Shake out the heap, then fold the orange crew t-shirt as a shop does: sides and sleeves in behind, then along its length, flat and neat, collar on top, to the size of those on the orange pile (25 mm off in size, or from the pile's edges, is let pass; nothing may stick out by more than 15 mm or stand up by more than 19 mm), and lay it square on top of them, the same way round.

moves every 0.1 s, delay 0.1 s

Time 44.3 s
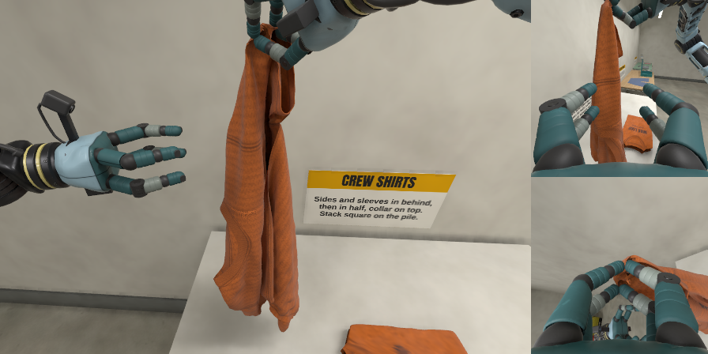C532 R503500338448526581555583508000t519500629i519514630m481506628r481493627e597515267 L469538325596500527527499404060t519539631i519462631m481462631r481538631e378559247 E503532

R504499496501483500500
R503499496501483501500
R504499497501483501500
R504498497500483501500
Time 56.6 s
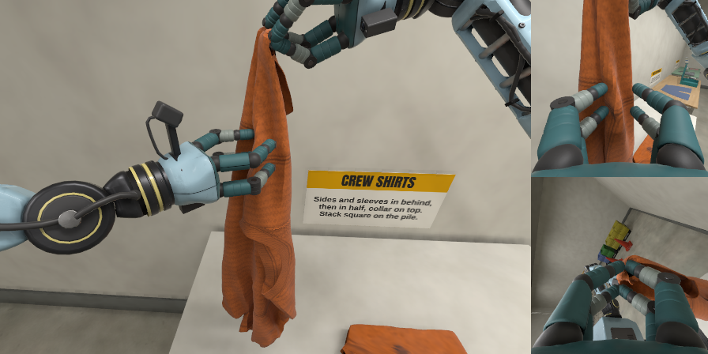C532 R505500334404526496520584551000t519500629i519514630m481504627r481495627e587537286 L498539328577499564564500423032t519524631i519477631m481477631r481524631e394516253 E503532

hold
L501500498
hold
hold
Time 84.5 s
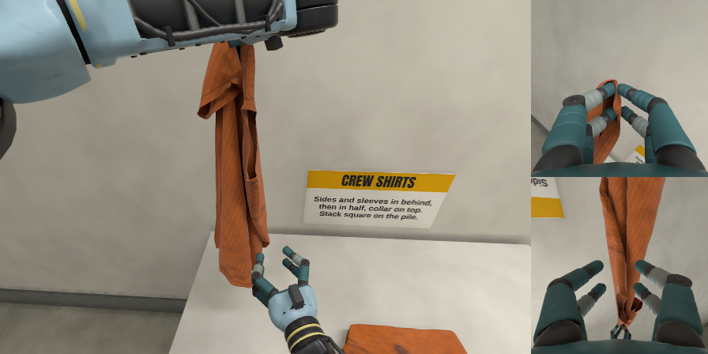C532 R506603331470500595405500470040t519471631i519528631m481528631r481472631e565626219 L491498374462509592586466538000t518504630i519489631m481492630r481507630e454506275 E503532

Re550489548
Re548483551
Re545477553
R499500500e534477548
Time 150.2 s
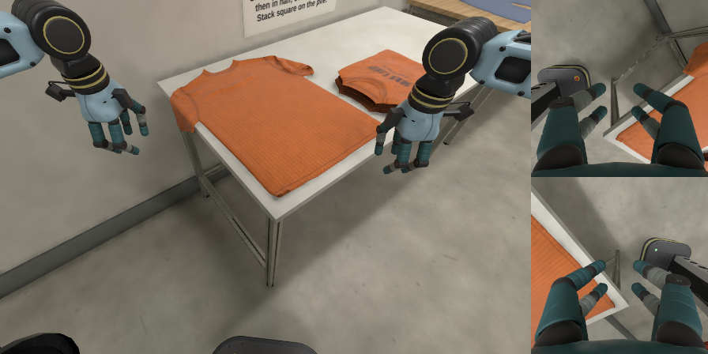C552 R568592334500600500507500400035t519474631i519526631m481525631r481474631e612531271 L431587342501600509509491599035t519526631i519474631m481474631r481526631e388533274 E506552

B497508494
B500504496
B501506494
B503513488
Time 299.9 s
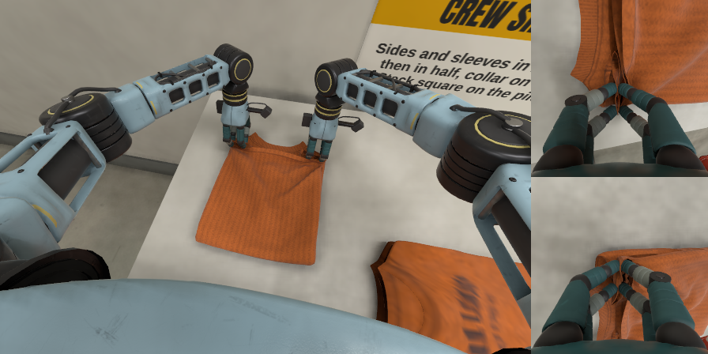C561 R537637344496598479481479404000t519494631i519507632m481505632r481489630e572561290 L482637355496598480481479404000t518505632i519490632m481490632r481507632e434572309 E512560

R501502502501500500500 L500502502
R501502502 L500502502500500501500
hold
L501501500
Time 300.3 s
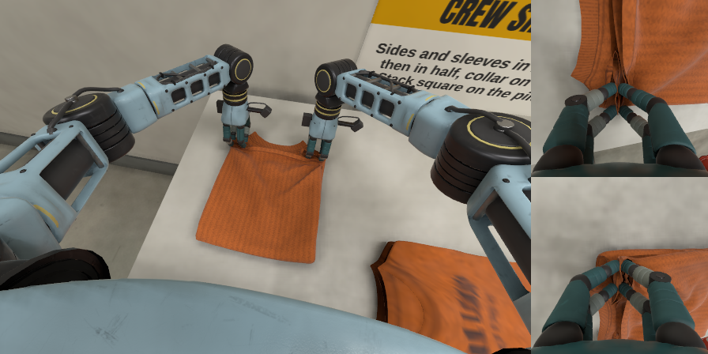C561 R537638345496598480481479404000t519494631i519507632m481505632r481489630e570562290 L482638356496598480481479404000t518505632i519490632m481490632r481507632e435572310 E512560

hold
hold
hold
L500499499
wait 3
R501500500t500512494i500480489m500481489r500517492 L500499501500500499500t501486493i500521490m500520490r500479489
R501500503t500501497i500492494m500494494r500507496 L501499504t501497496i500510494m500509494r500492494
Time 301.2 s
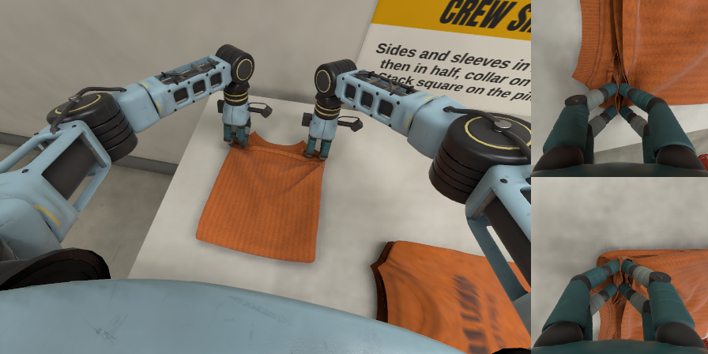C561 R537638346496598480481480404000t519494631i519507632m481505632r481489630e570562290 L482638357495598480481479404000t518505632i519490632m481490632r481507632e436572310 E512560

R502499505t500487500i500509499m500511499r500492500 L502498506t501513499i500493498m500493499r500510498
R502498507t500481500i500518499m500519499r500485501 L502497507t500520499i500485499m500485499r500518499
R502496507t500480501i500520500m500521500r500483502 L502496507t500520500i500482500m500483500r500520500
R502495507500501500500t500490500i500513500m500514500r500489501 L502494507t500511500i500488500m500488500r500513500
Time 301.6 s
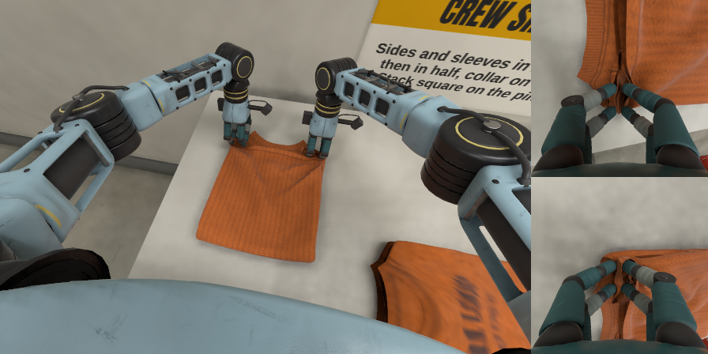C561 R537638348496598480481479404013t518484631i519513631m481513631r481484630e567563290 L483638359496598479481479404013t519515631i519486630m481486631r481513631e438571310 E512560

R502492505t500497500i500505500m500506500r500496500 L502493506t500503500i500495500m500495500
R502491504m500501500 L502491505r500501500
R501489501 L501490503
R501488499 L500488501
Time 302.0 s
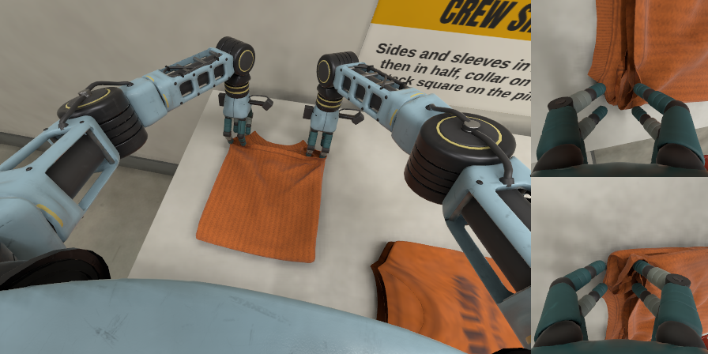C561 R538636350496598479480479404035t518474631i519526631m481526631r481474631e561562290 L483636361496598479481479404035t519526631i519474631m481474631r481526631e441570311 E512560

R500488496 L500488497
R500488494 L499488495
R500491492 L499491493
R500493491 L499494493
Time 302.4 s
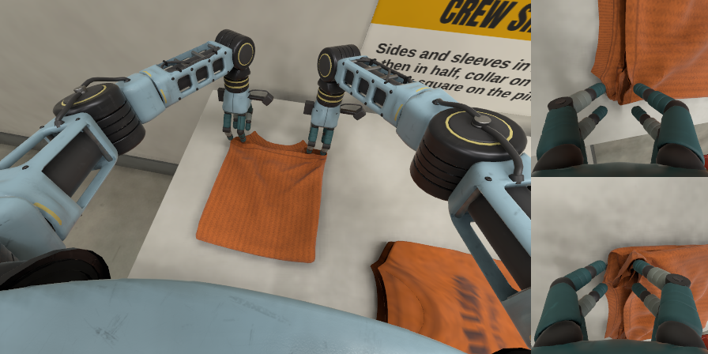C561 R538633351496598480480479404035t518474631i519526631m481526631r481474631e564560290 L483633361496598480481479404035t519526631i519474631m481474631r481526631e439569311 E512560

L499497494e497496501
L500498496e500496501
hold
hold
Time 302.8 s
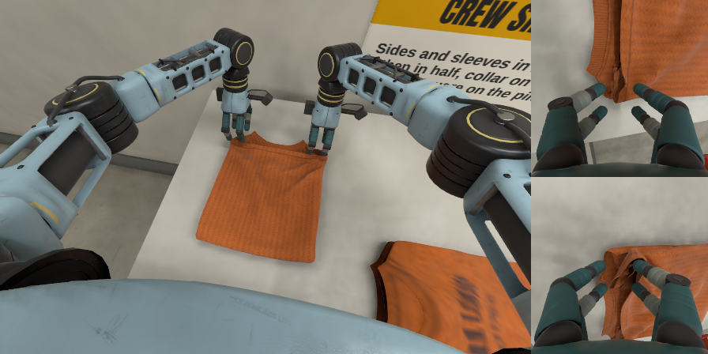C561 R537631349496598480480479404035t518474631i519526631m481526631r481474631e568559290 L483631360496598480481479404035t519526631i519474631m481474631r481526631e437568311 E512560

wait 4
L500499498
R500499497
hold
hold
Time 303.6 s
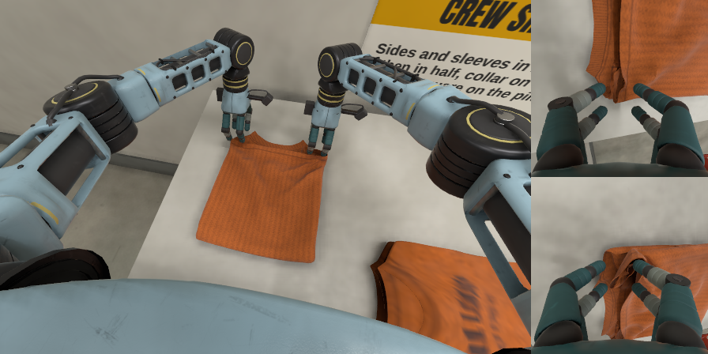C561 R537631349496598480480479404035t518474631i519526631m481526631r481474631e568559290 L483631360496598480481479404035t519526631i519474631m481474631r481526631e437568311 E512560

hold
R501500500501500500500
R502501503502499500500
R502503506503499499500
R503503509504499499500
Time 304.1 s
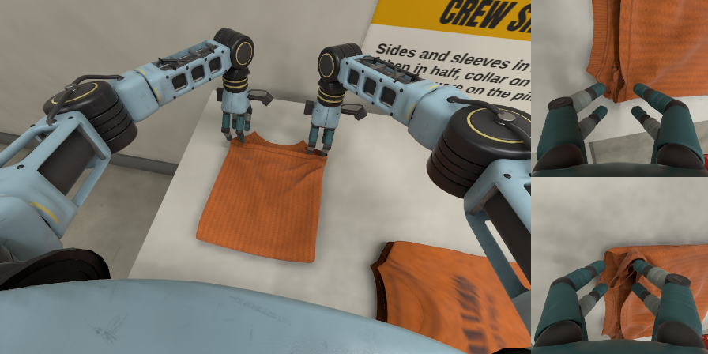C561 R538632349496598480480480404035t518474631i519526631m481526631r481474631e568560290 L483631360496598480481479404035t519526631i519474631m481474631r481526631e437568311 E512560

R503502510505500499500
R503501511506500499500
R503499510507500499500
R503498510507500498500
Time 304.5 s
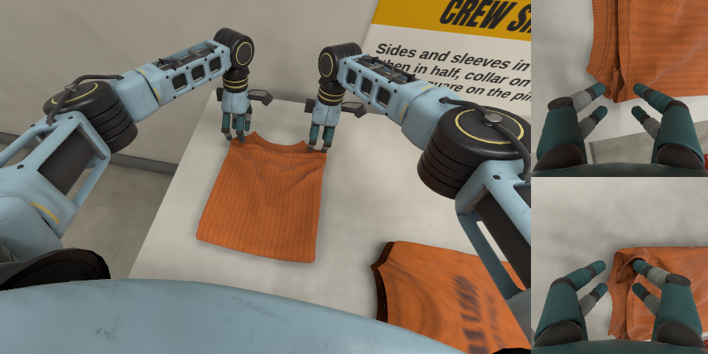C561 R539633353497599485481485403035t518474631i519526631m481526631r481474631e565560290 L483631360496598480481479404035t519526631i519474631m481474631r481526631e437568311 E512560

R503496509506500499500
R502496507505500499500
hold
hold
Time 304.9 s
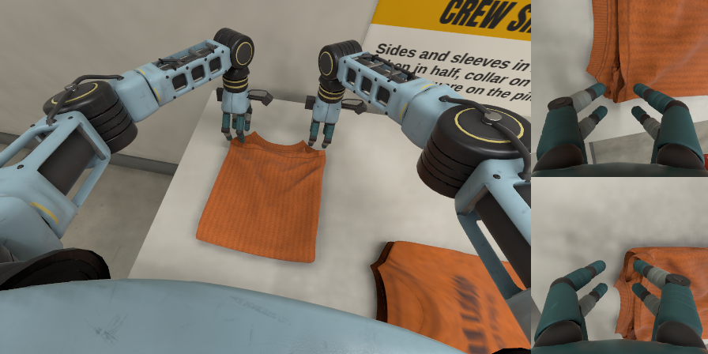C561 R539632357498600492481491402035t518474631i519526631m481526631r481474631e565560291 L483631360496598480481479404035t519526631i519474631m481474631r481526631e437568311 E512560

hold
hold
R500496495e503495501 L500498496501500500500
R499493491501500500500 L500497493502500500500
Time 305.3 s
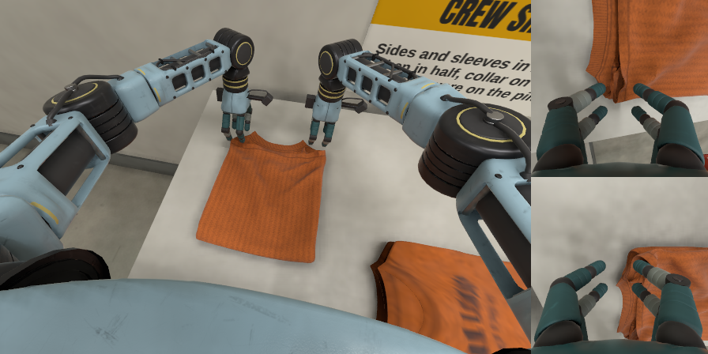C561 R539632358499600493481493402035t518474631i519526631m481526631r481474631e565559291 L483631360496598480481479404035t519526631i519474631m481474631r481526631e437568311 E512560

R497490484 L499495489504500500500
R496488479501500500500 L499495485505500499500
R496490475501500500500 L499495483506500499500
R495493473502500500500 L498497481505500499500
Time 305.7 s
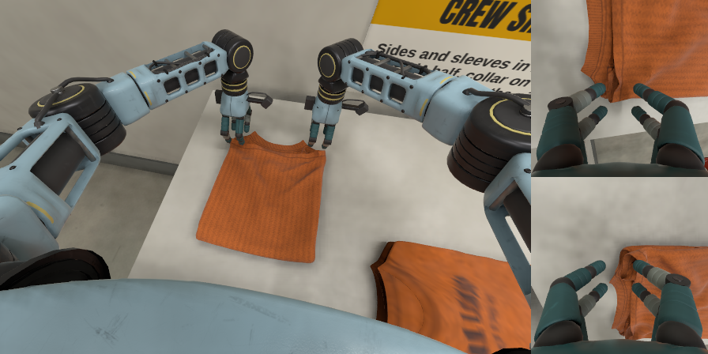C561 R538629353499600495481494402035t518474631i519526631m481526631r481474631e573556290 L483630356497599484481484403035t519526631i519474631m481474631r481526631e432568310 E512560

R494497471502500500500 L498498480505500499500
R493499469502500500500 L498499480505500499500
R493500468502500500500e519492495 L498500480505500499500
R493501470502500500500 L498501482505499499500
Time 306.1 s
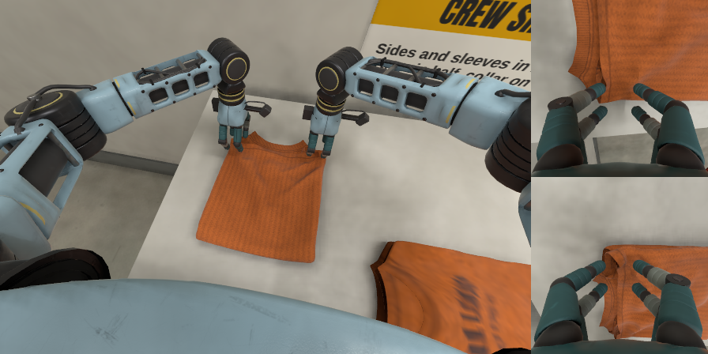C561 R536628344500600498481498402035t518474631i519526631m481526631r481474631e582553288 L482630351498600491480491402035t519526631i519474631m481474631r481526631e424569308 E512560

R495503477 L499502486505500498500
R496505485501500500500 L499505491505500498500
R498513492 L500511496505500499500
R499520497 L500518500504500499500
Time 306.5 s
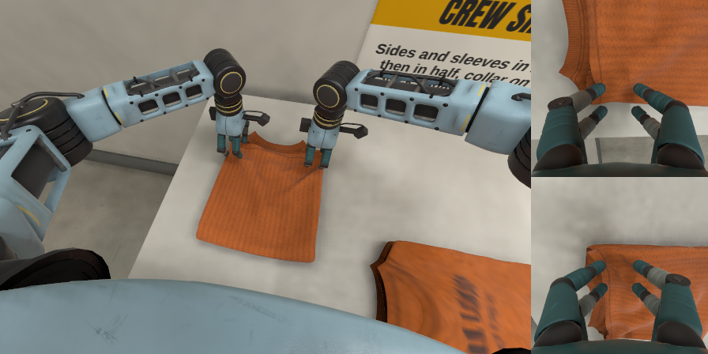C561 R534629338500600500481500402035t518474631i519526631m481526631r481474631e587551287 L482631347500600497480497402035t519526631i519474631m481474631r481526631e419570306 E512560

R501525501 L501521502
R501524504 L501521503
R502520505501500500500 L501516503501500500500
R502515505 L501512503
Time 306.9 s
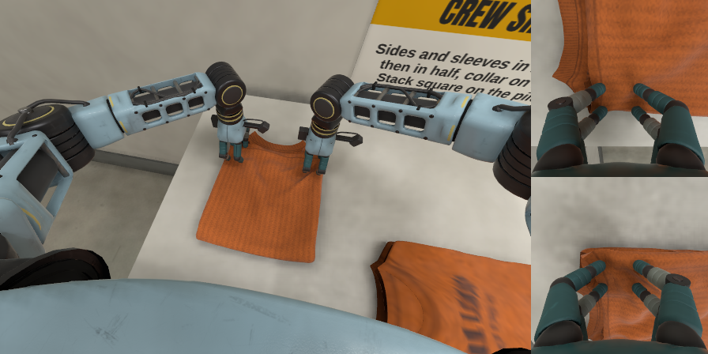C561 R534637338500600499481499402035t518474631i519526631m481526631r481474631e586555287 L482638348500600499481499402035t519526631i519474631m481474631r481526631e419573304 E512560

R502509503 L501507502
hold
hold
hold
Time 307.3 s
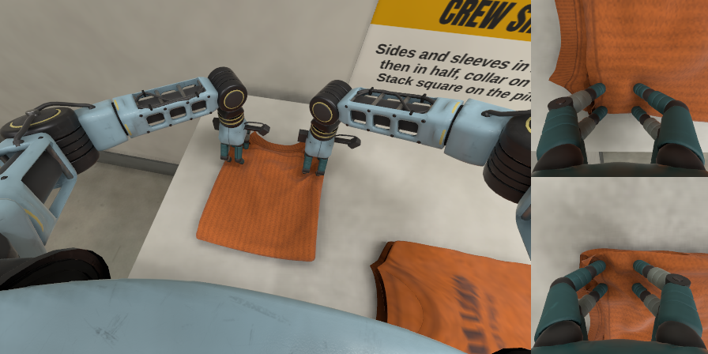C561 R535640340500600500481500402035t518474631i519526631m481526631r481474631e584557287 L482640349500600500481500402035t519526631i519474631m481474631r481526631e420574305 E512560

hold
hold
R500500500
hold
R500501500
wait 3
Rt500500501
